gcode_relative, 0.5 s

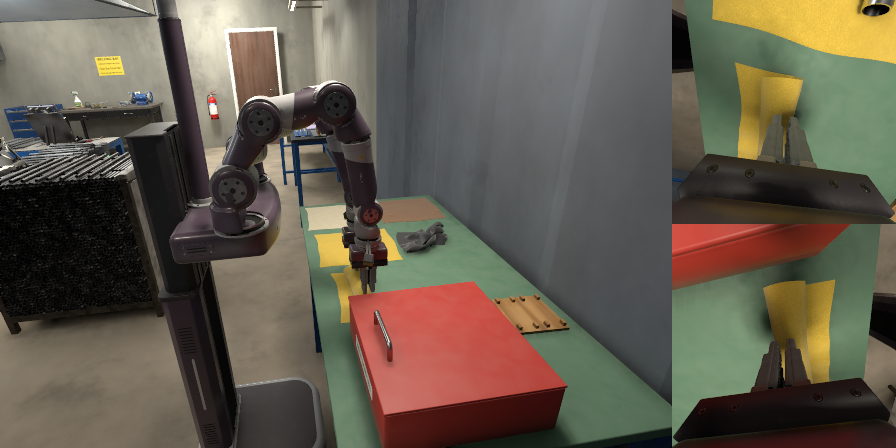R 373 -191 58, -1 0 -100, -100 2 1, 10. L 373 -71 58, 0 1 -100, 100 -1 0, 10. Base. Camera 182 -1056 631, 12 91 -40, 99 -14 -4

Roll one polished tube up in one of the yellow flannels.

T1 G91 G1 X2.2 Y-0.1 Z-1.5
T2 G91 G1 X2.9 Y-0.2 Z-1.6 A0.0 B0.0 C0.0 S9.9
